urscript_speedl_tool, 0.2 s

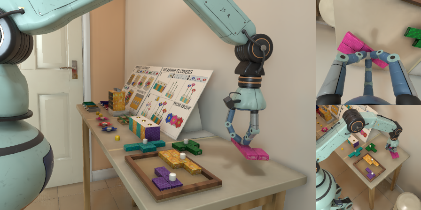R 253 204 630, 1 100 1, -15 0 99, 9, tips 0 -13 144, 11 7 143, -10 6 144. Base. Camera 285, 1 18 98, 100 -4 0

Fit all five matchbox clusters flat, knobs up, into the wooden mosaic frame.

speedl(in_tool([0.123, -0.014, -0.004, 0.04, 0.00, 1.44]), a=5)
rq_move(255)
set_thumb([0.000, 0.000, 0.000])
set_index([0.000, 0.000, 0.000])
set_middle([0.000, 0.000, 0.000])
set_base([0.000, 0.000, 0.00])
